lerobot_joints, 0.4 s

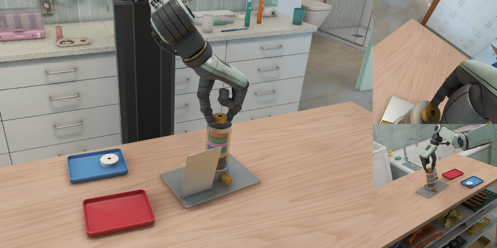R joints 9 56 34 37 -95 -96, 755 17 1028, 0 0 -100, 2 100 0, 17, tips 19 30 148, 21 78 150, 8 54 77, -14 51 68. Torso joints 769. Camera 1489 -292 1438, -84 26 -48, 28 96 3
{"j1.pos": 8.8, "j2.pos": 56.5, "j3.pos": 34.2, "j4.pos": 37.0, "j5.pos": -95.2, "j6.pos": -95.9, "grip.pos": 14, "thumb_x.pos": 19.3, "thumb_y.pos": 30.5, "thumb_z.pos": 148.3, "index_x.pos": 20.6, "index_y.pos": 78.4, "index_z.pos": 150.2, "middle_x.pos": 8.4, "middle_y.pos": 53.9, "middle_z.pos": 76.6, "ring_x.pos": -13.7, "ring_y.pos": 50.5, "ring_z.pos": 68.1, "t1.pos": 769.2}

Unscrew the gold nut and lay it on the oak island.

{"j1.pos": 9.3, "j2.pos": 47.8, "j3.pos": 51.6, "j4.pos": 36.9, "j5.pos": -93.5, "j6.pos": -78.9, "grip.pos": 20, "thumb_x.pos": 19.3, "thumb_y.pos": 26.8, "thumb_z.pos": 148.3, "index_x.pos": 19.6, "index_y.pos": 82.8, "index_z.pos": 150.0, "middle_x.pos": 8.3, "middle_y.pos": 54.0, "middle_z.pos": 76.3, "ring_x.pos": -13.8, "ring_y.pos": 50.3, "ring_z.pos": 68.2, "t1.pos": 769.2}
